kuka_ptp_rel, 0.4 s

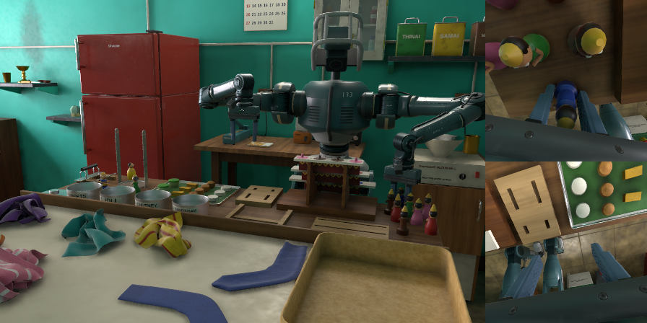R joints 99 73 -80 125 -76 104 -125, 343 -293 212, 0 0 -100, 0 -100 0, 75. L joints 104 66 -125 124 81 -69 34, 353 282 24, 0 1 -100, -40 -91 -1, 35. Torso joints 328. Base. Camera 1826 223 475, -92 -32 -22, -33 94 1

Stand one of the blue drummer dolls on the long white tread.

L: PTP_REL {A1 0.60, A2 0.32, A3 0.41, A4 0.34, A5 0.61, A6 -0.75, A7 -0.19}
L: GRIP(0.0)
